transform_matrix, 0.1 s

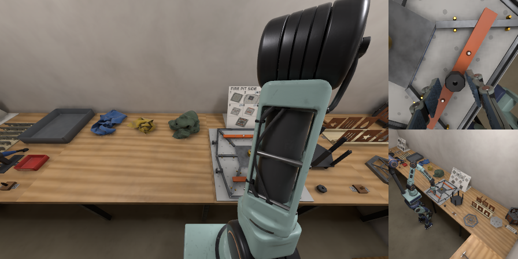R 309 -192 913, 1 0 -100, -74 -67 0, 50. Base. Camera 3 136 1511, 73 0 -69, 0 -100 0
matrix: 0.671 -0.741 0.007 0.309 -0.741 -0.671 0.000 -0.192 0.005 -0.005 -1.000 0.913; gripper: 0.050
base: 0.000 0.000 0.000

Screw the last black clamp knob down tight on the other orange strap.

matrix: 0.673 -0.739 0.006 0.308 -0.739 -0.673 0.004 -0.192 0.001 -0.007 -1.000 0.913; gripper: 0.052
